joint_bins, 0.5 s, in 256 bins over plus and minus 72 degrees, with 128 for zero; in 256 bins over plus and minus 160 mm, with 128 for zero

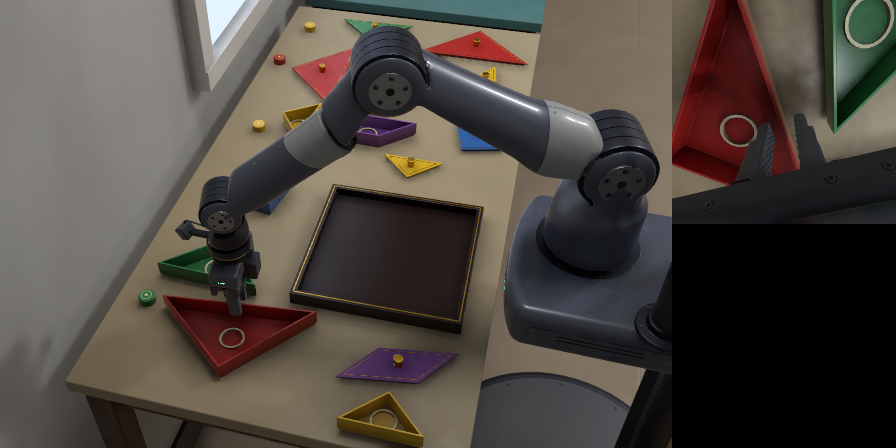R joints -17 69 59 0 52 10, 613 170 40, 0 0 -100, 13 -99 0, 24. Torso joints 582. Base. Camera 176 990 1075, 22 -70 -68, -96 -28 -2

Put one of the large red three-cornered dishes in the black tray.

128 129 127 128 128 128 0 128 128 128 128
